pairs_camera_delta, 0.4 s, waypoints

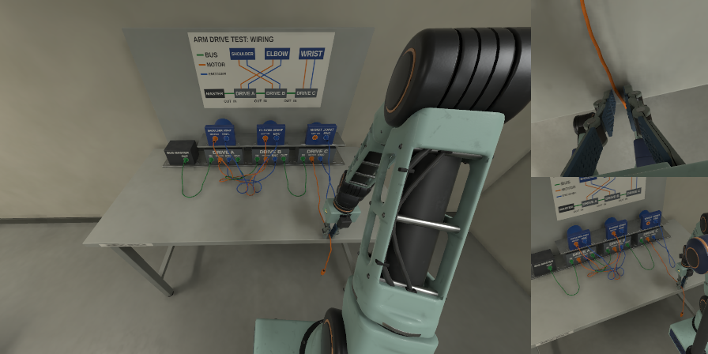R 244 215 718, 0 70 71, 100 -3 3, 17. Base. Camera 664, 0 -74 -67

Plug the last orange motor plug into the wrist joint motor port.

position x=+0 y=+0 z=+0 grip=-15 | base forward=+0 left=+0 turn_left=+0.0
